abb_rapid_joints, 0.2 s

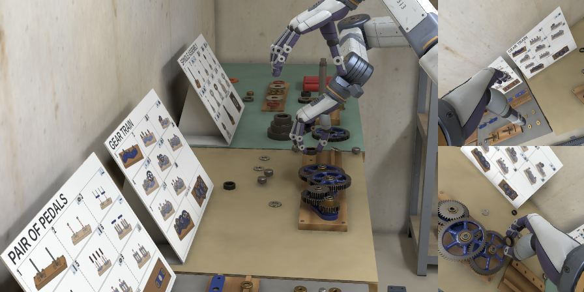R joints 78 44 -96 134 36 -80 84, 438 -93 111, 1 0 -100, 98 20 1, 25, tips 15 28 124, 24 66 125, 6 68 125, -10 42 56, -22 41 51. L joints 99 75 -55 119 88 -100 42, 440 337 417, 0 0 -100, -100 0 0, 96, tips 15 12 123, 21 -106 124, 4 -106 125, -13 -107 122, -28 -104 102. Torso joints 711. Base. Camera 415 1651 727, 14 -93 -33, -99 -14 -2
T_ROB_R: MoveAbsJ [78.1,44.0,-96.2,133.7,36.4,-79.9,83.8], vmax, fine, tool0;
T_ROB_R: g_MoveTo 24.7;
T_ROB_R: Set_thumb [14.9,27.7,124.1];
T_ROB_R: Set_index [23.9,66.5,124.9];
T_ROB_R: Set_middle [6.2,68.2,125.2];
T_ROB_R: Set_ring [-9.7,42.3,56.2];
T_ROB_R: Set_little [-21.6,41.5,50.9];
T_ROB_L: MoveAbsJ [98.8,74.7,-54.9,119.3,87.5,-100.3,42.1], vmax, fine, tool0;
T_ROB_L: g_MoveTo 96.0;
T_ROB_L: Set_thumb [15.1,12.0,123.1];
T_ROB_L: Set_index [21.1,-105.7,124.2];
T_ROB_L: Set_middle [4.0,-106.2,125.3];
T_ROB_L: Set_ring [-12.5,-106.9,121.5];
T_ROB_L: Set_little [-28.1,-104.4,102.2];
Set_torso [710.9];
Set_base [0.0,0.0,0.0];

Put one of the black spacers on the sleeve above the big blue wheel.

T_ROB_R: MoveAbsJ [77.4,41.7,-95.9,136.7,36.0,-84.4,87.0], vmax, fine, tool0;
T_ROB_R: g_MoveTo 10.0;
T_ROB_R: Set_thumb [15.9,43.5,119.9];
T_ROB_R: Set_index [22.9,60.5,123.6];
T_ROB_R: Set_middle [6.0,59.9,122.4];
T_ROB_R: Set_ring [-10.5,42.1,55.8];
T_ROB_R: Set_little [-21.2,41.3,51.1];
T_ROB_L: MoveAbsJ [98.8,74.7,-54.9,119.3,87.5,-100.3,42.2], vmax, fine, tool0;
Set_base [0.0,0.1,0.0];
